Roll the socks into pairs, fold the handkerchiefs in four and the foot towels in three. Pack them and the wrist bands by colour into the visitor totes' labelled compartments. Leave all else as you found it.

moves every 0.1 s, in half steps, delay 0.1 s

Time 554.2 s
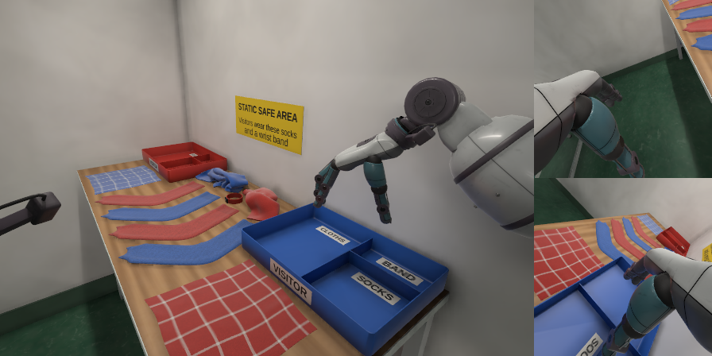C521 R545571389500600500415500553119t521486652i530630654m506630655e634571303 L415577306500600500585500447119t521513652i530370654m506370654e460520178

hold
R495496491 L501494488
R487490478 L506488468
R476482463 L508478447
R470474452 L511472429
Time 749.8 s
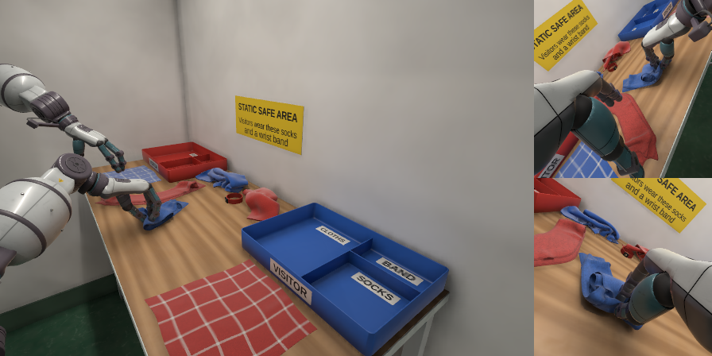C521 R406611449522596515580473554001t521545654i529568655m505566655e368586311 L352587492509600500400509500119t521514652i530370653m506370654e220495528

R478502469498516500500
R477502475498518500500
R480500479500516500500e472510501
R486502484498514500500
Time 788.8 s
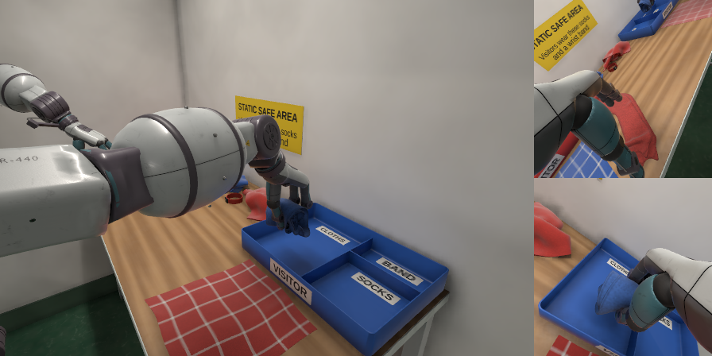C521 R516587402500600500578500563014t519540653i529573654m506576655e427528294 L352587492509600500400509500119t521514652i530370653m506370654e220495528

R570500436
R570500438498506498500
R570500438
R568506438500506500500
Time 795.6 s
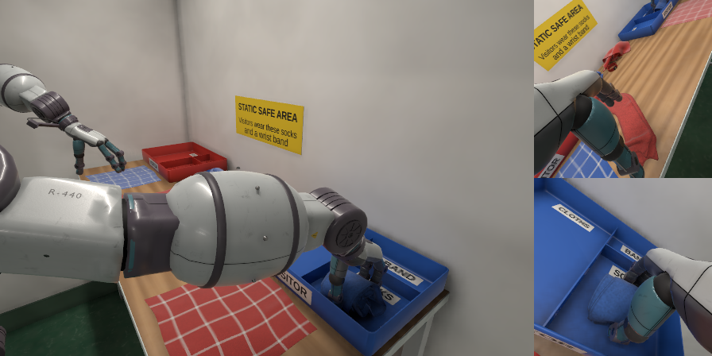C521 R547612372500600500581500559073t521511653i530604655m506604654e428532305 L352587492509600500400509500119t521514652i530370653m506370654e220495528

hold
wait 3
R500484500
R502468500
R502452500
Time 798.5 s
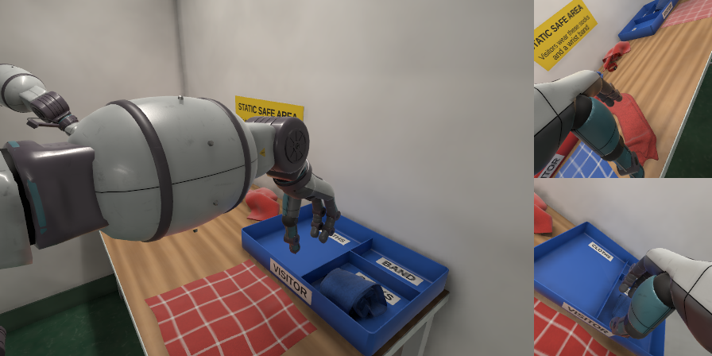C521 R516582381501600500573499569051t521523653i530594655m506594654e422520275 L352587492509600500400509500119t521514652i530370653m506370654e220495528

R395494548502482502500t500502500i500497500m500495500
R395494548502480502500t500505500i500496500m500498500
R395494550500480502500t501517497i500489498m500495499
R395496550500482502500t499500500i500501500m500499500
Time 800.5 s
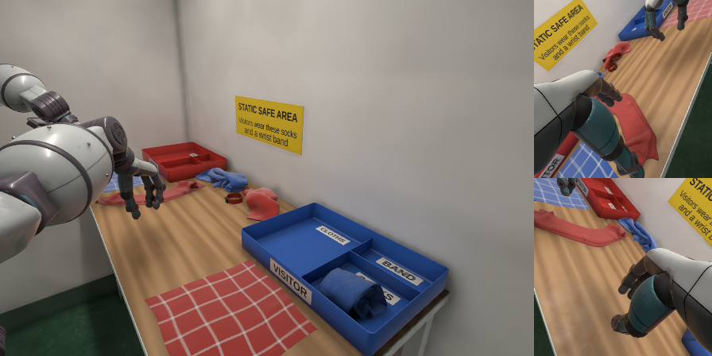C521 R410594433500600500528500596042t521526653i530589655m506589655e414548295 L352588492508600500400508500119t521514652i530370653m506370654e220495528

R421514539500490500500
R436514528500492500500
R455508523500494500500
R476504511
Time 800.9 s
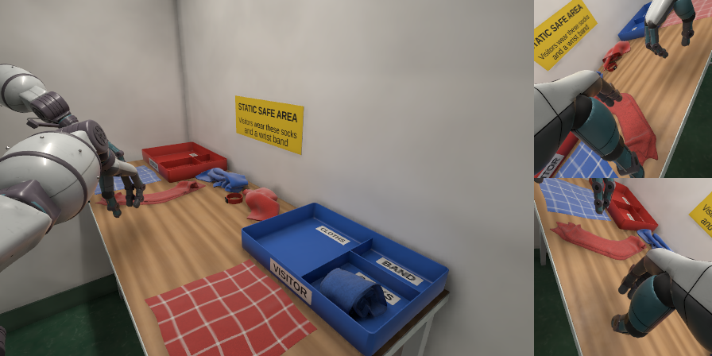C521 R395597441501600500522500598042t521526653i530589655m506589655e412555303 L352587492509600500400509500119t521514652i530370653m506370654e220495528

R492502503
R500500500
hold
hold
hold
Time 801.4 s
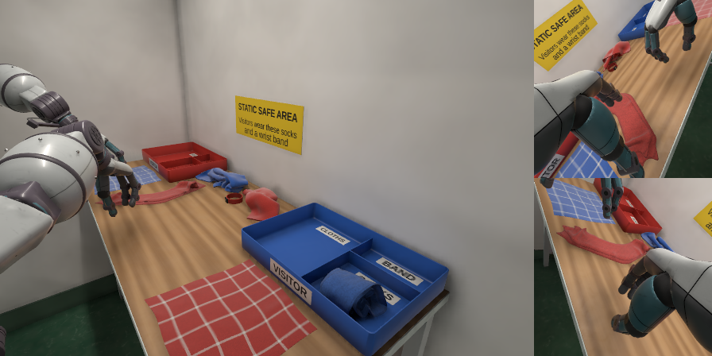C521 R393597442500600500521500598042t521526653i530589655m506589655e412555304 L352587492509600500400509500119t521514652i530370653m506370654e220495528

R500498500
hold
R500498500
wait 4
Le493512495
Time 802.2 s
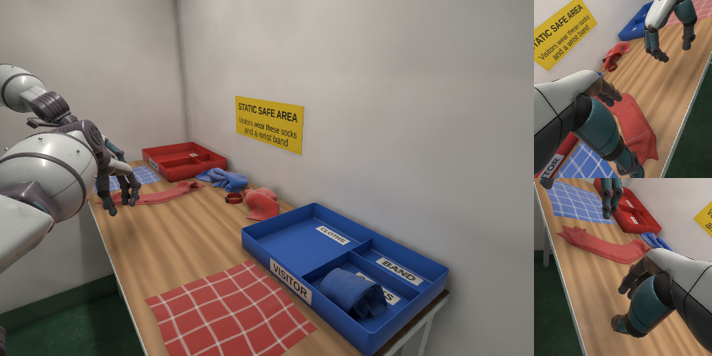C521 R393597442500600500521500598042t521526653i530589655m506589655e412555304 L352587492509600500400509500119t521514652i530370653m506370654e220495528

Le489518493
Le491520491
Le491518493
Le491518493
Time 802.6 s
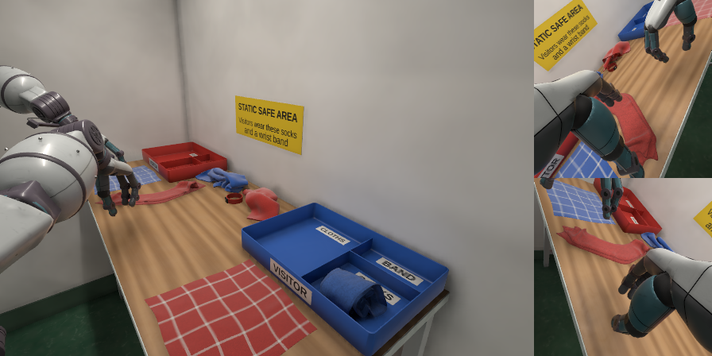C521 R393597442501600500521500598042t521526653i530589655m506589655e412555304 L352587492509600500400509500119t521514652i530370653m506370654e218499527

Le489518493
Le491518491
Le491520491
Le493522491
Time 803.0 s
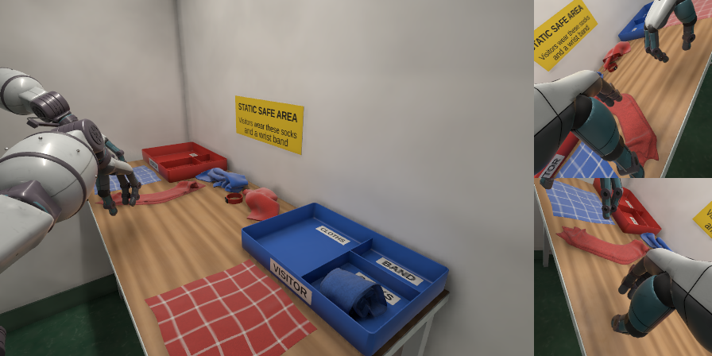C521 R393597442500600500521500598042t521526653i530589655m506589655e412555304 L352587492509600500400509500119t521514652i530370653m506370654e216503525

Le489520491
Le491522489
Le492524487
Le492528487
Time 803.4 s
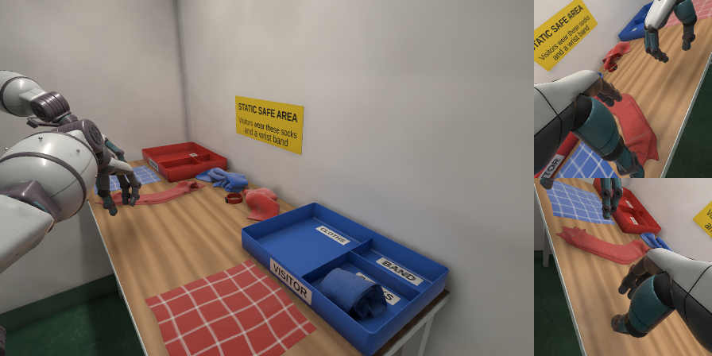C521 R393597442500600500521500598042t521526653i530589655m506589655e412555304 L352587492508600500400508500119t521514652i530370653m506370654e214507523

Le490526487
Le492530485
Le490532483
Le490536481
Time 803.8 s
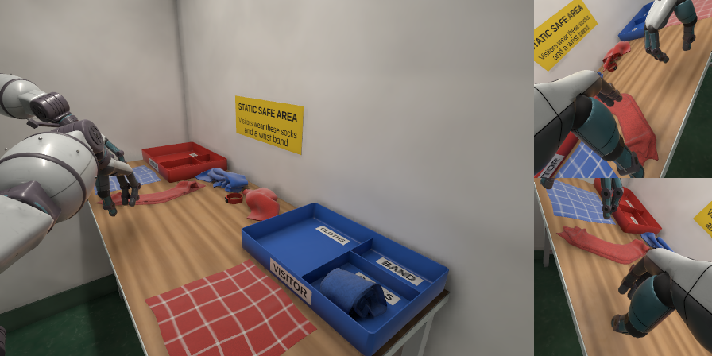C521 R393597442500600500521500598042t521526653i530589655m506589655e412555304 L352587492509600500400509500119t521514652i530370653m506370654e212513520

Le491538479
Le491540477
Le491544475
Le491548471
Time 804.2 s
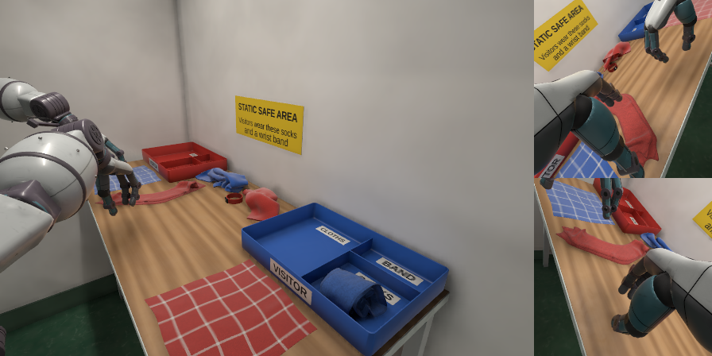C521 R393597442500600500521500598042t521526653i530589655m506589655e412555304 L352588492508600500400508500119t521514652i530370653m506370654e210521515

Le492550469
Le492554465
L500504498e495560461
Le497562457
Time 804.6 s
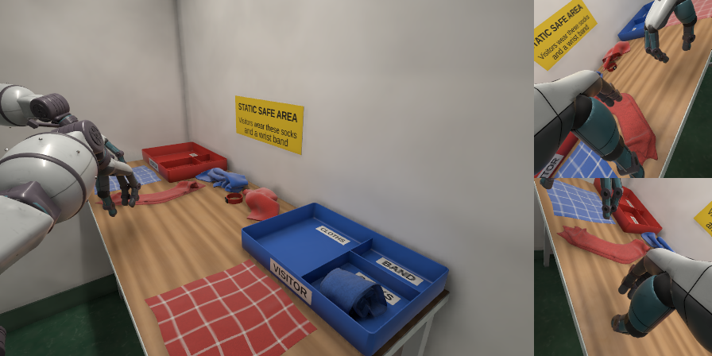C521 R393597442500600500521500598042t521526653i530589655m506589655e412555304 L352587492509600500400509500119t521514652i530370653m506370654e208532508

Le500564454
Le502564452
Le504566448
Le505552458
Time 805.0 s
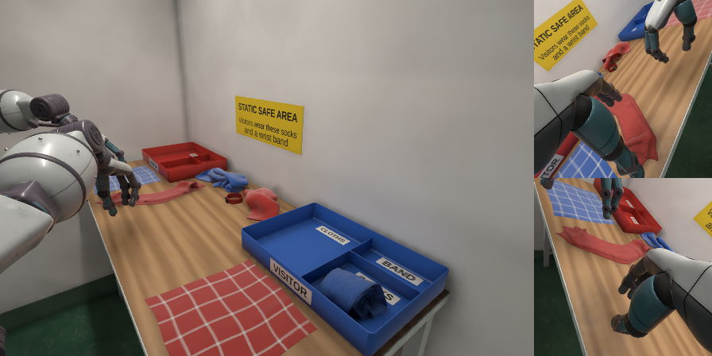C521 R393597442500600500521500598042t521526653i530589655m506589655e412555304 L352587492509600500400509500119t521514652i530370653m506370654e208546498

hold
hold
hold
L502506502500500502500t500498501i500506501m500503500
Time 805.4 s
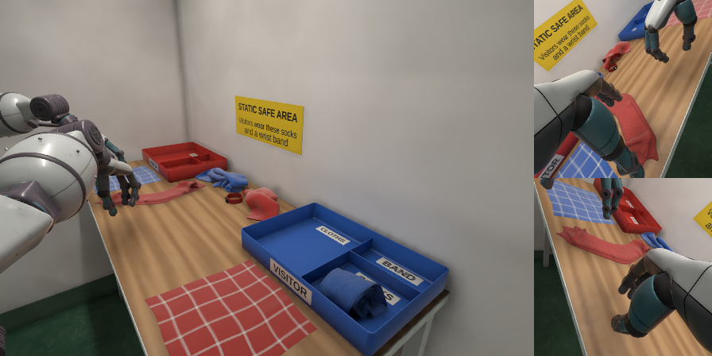C521 R393597442500600500521500598042t521526653i530589655m506589655e412555304 L352587492509600500400509500119t521514652i530370653m506370654e208549495

L506512503500498502500t500494501i500509501m500506500
L509520505500498504500t500491501i500511500m500509500
L513522508500498504500t500490501i500510500m500510500
L515524508500498504500t500490500i500510500m500511500
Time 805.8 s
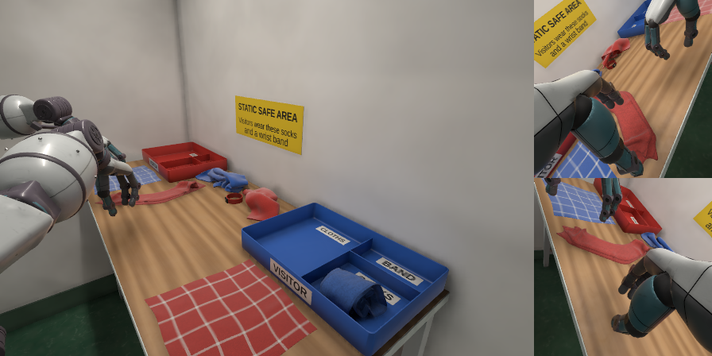C521 R393597442500600500521500598042t521526653i530589655m506589655e412555304 L353591493506600500400506499103t521504653i530384654m506379654e211551495

L513526508500498504500t500490500i500510500m500511500
L513526508500496504500t500490500i500510500m500511500
L513528508500496504500t500490500i500510500m500510500
L513528508502498504500t500489500i500511500m500510500
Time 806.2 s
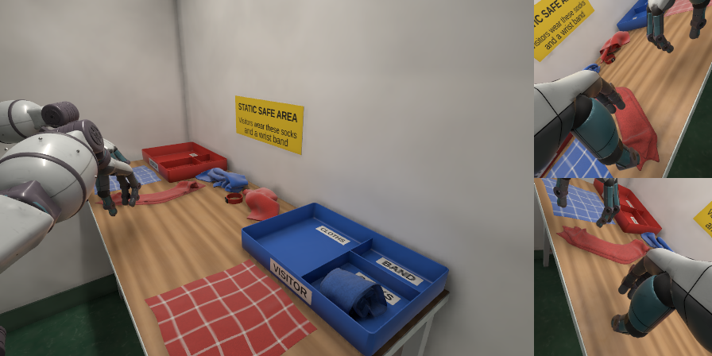C521 R393597442500600500521500598042t521526653i530589655m506589655e412555304 L356597495503600500400503496076t521492653i530397654m506393654e215555494

L513526508502498504500t500489500i500511500m500511500
L513528508500498504500t500490500i500505500m500511500
L511526507500498502500t500491500i500504500m500505500
L508528503500498502500t500498500m500504500e510518487
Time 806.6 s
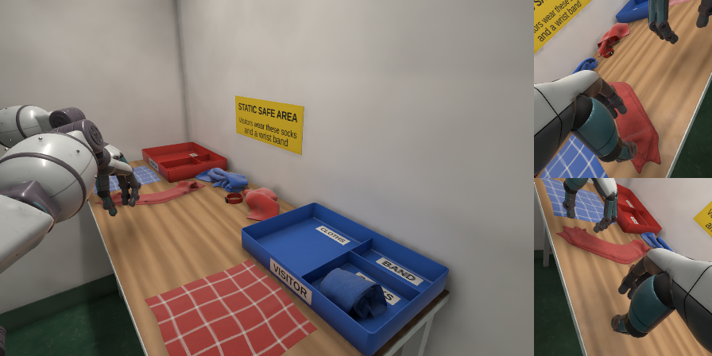C521 R393597442500600500521500598042t521526653i530589655m506589655e412555304 L359602497500600500400500495053t521479653i530406654m506406654e219558494

L502530500t500497500
L500530500t500499500i500502500
L500530500t500492499i500506499m500503499
L500528500t500499500i500500501m500501500
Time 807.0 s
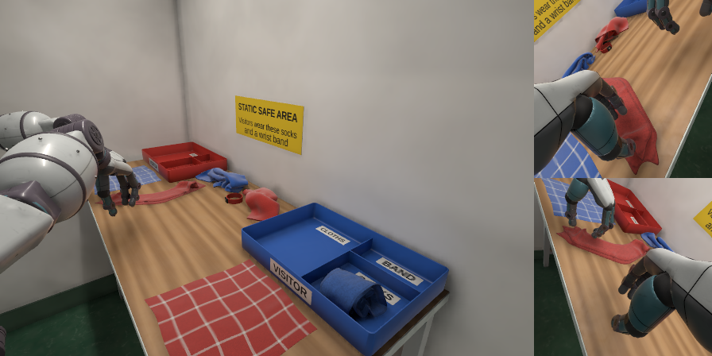C521 R393597442500600500521500598042t521526653i530589655m506589655e412555304 L359609497500600499400500494046t521475653i530410654m506408654e220560491

L500524500i500498500
L502518500
L502514498
L500506500
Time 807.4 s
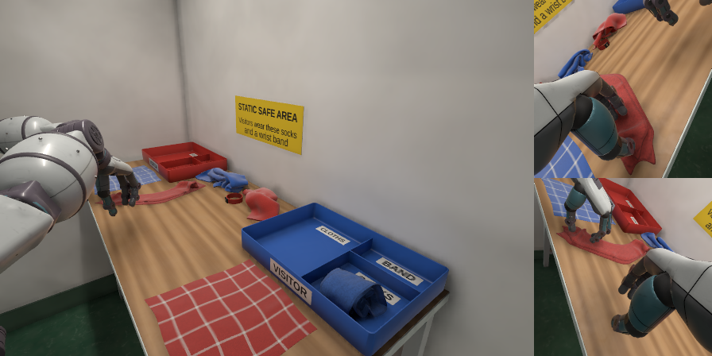C521 R393597442500600500521500598042t521526653i530589655m506589655e412555304 L359613497500600500400500494047t521476653i530408654m506409654e220562490

hold
hold
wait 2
L500504500
L500506500
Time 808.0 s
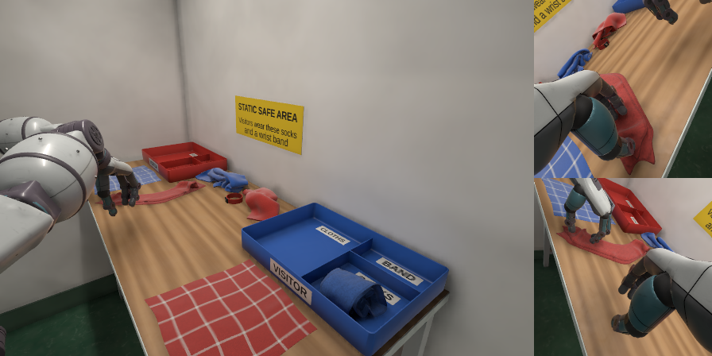C521 R393597442500600500521500598042t521526653i530589655m506589655e412555304 L359613497500600500400500494047t521476653i530408654m506409654e220562490

L500508500
L500508500
L500508500
L500508500
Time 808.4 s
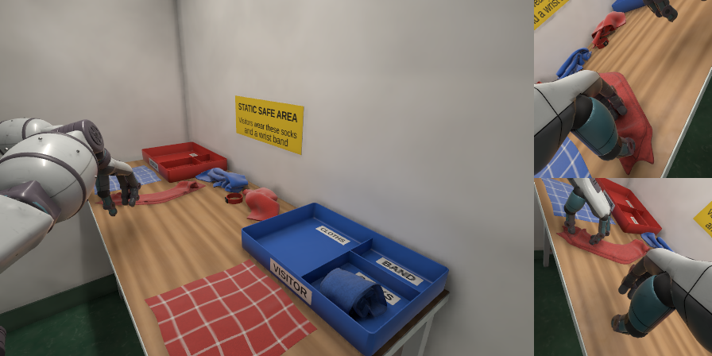C521 R393597442500600500521500598042t521526653i530589655m506589655e412555304 L359614497500600500400500494047t521476653i530408654m506409654e220562489

L500510500m500499500
Li500500501
L498508500
Lm499499501
Li500499500
hold
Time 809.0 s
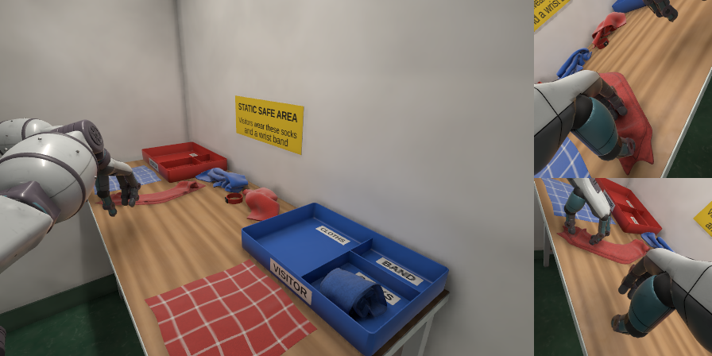C521 R393597442500600500521500598042t521526653i530589655m506589655e412555304 L359615497501600500400501494047t521476653i530409655m505409654e220562489

Lt500499500i500501500
L500508500t500496500i500505500m500503500
Lt500495500m500505500
Lt500495500i500505500
L498506500t500495500i500505500m500504500
Lt500496500i500505500m500504500
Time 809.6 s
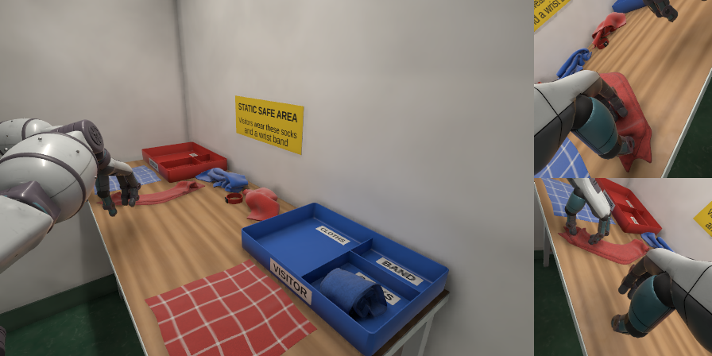C521 R393597442500600500521500598042t521526653i530589655m506589655e412555304 L360615497500600500400500494038t521472653i530413655m505413654e220562489

Lt500496500i500505500m500504501
L498508502t500495500i500505500m500504501
Lt500495500i500505500m500505500
L498508500t500495500i500506500m500505500
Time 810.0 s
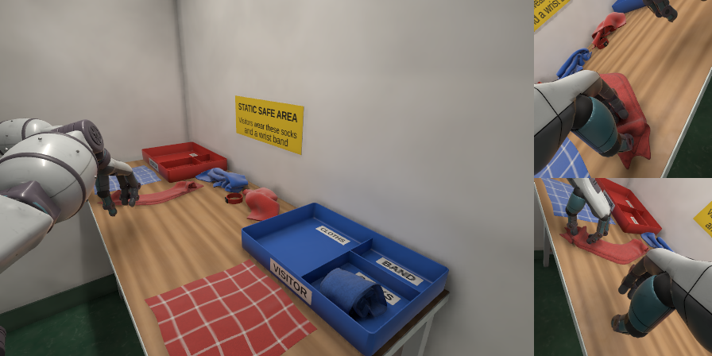C521 R393597442500600500521500598042t521526653i530589655m506589655e412555304 L359614497500600500400500494028t521467653i530419655m505419655e220562489

Lt500495500i500506500m500505500
Lt500495500i500506500m500505500
Lt500495500i500506500m500505500
Lt500495500i500506500m500505500
